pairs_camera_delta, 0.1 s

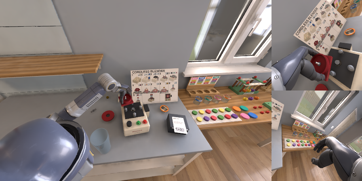R 498 154 312, 19 54 82, 53 -76 38, 26, tips 15 26 125, 24 68 126, 6 67 125, -10 40 66, -21 39 60. L -72 50 674, 2 75 66, -41 61 -68, 78, tips 15 -1 125, 23 -95 127, 6 -93 125, -10 -42 56, -22 -42 51. Base. Head 30 39. Camera 656, 0 -77 -64

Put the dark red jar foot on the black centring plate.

R: position x=+0 y=+0 z=+0 grip=+1 thumb thumb_x=+0 thumb_y=+0 thumb_z=+1 index index_x=+0 index_y=+1 index_z=+0 middle middle_x=+0 middle_y=+0 middle_z=+0 little little_x=+0 little_y=+0 little_z=+0 | L: position x=+40 y=+16 z=-13 rotation rx=-1.7 ry=+4.2 rz=+4.3 grip=-15 thumb thumb_x=+0 thumb_y=-19 thumb_z=+1 index index_x=+0 index_y=+5 index_z=+1 middle middle_x=+0 middle_y=+15 middle_z=-1 ring ring_x=+0 ring_y=+0 ring_z=+0 little little_x=+1 little_y=+1 little_z=+1 | base forward=+0 left=+0 turn_left=+0.0
